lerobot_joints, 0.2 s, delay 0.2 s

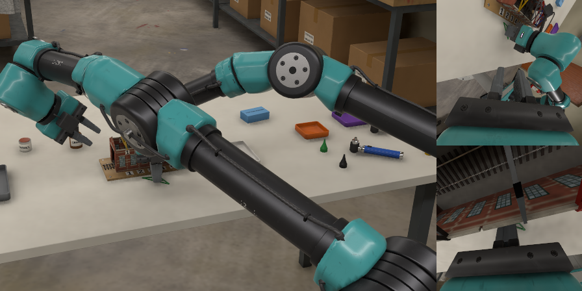R joints -20 74 54 -21 62 63, 787 17 14, -1 0 -100, -52 -86 1, 0. L joints 1 65 32 27 95 -9, 795 192 179, -17 -72 -67, -9 -67 74, 22. Camera -307 872 784, 64 -62 -45, -69 -72 1
{"right_j1.pos": -20.0, "right_j2.pos": 73.9, "right_j3.pos": 53.8, "right_j4.pos": -21.3, "right_j5.pos": 61.7, "right_j6.pos": 62.9, "right_grip.pos": 0, "left_j1.pos": 1.1, "left_j2.pos": 64.6, "left_j3.pos": 31.8, "left_j4.pos": 26.5, "left_j5.pos": 94.7, "left_j6.pos": -9.3, "left_grip.pos": 23}

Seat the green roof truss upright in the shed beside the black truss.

{"right_j1.pos": -20.1, "right_j2.pos": 72.6, "right_j3.pos": 57.5, "right_j4.pos": -21.7, "right_j5.pos": 59.6, "right_j6.pos": 63.9, "right_grip.pos": 1, "left_j1.pos": 1.1, "left_j2.pos": 64.6, "left_j3.pos": 31.8, "left_j4.pos": 26.5, "left_j5.pos": 94.7, "left_j6.pos": -9.3, "left_grip.pos": 23}
